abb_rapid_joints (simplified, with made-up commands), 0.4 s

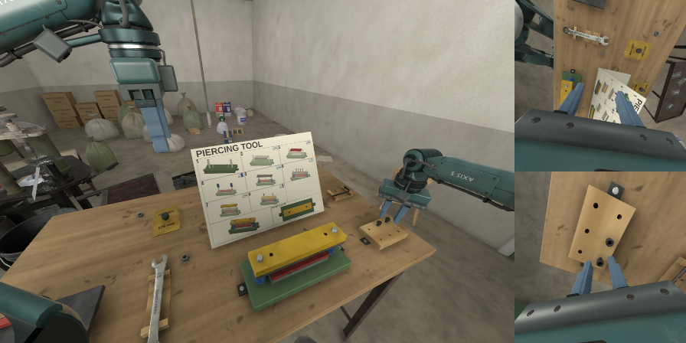R joints 94 32 -108 51 -77 79 -144, 610 -308 49, 0 1 -100, 33 94 1, 29. L joints 140 53 -103 102 -55 111 -3, 367 259 359, 0 0 -100, 82 57 0, 58. Torso joints 372. Base. Camera 117 21 472, 83 20 -53, 23 -97 0
T_ROB_R: MoveAbsJ [93.7,32.2,-108.4,51.0,-76.5,79.4,-143.7], v10, fine, tool0;
T_ROB_R: g_MoveTo 28.5;
T_ROB_L: MoveAbsJ [140.3,53.3,-102.8,101.6,-54.6,110.7,-3.5], v10, fine, tool0;
T_ROB_L: g_MoveTo 58.0;
Set_torso [372.2];
Set_base [0.0,0.0,0.0];

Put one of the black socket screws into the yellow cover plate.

T_ROB_R: MoveAbsJ [93.4,32.3,-108.5,51.2,-76.7,78.9,-143.6], v10, fine, tool0;
T_ROB_R: g_MoveTo 0.0;
Set_base [0.1,0.0,0.0];
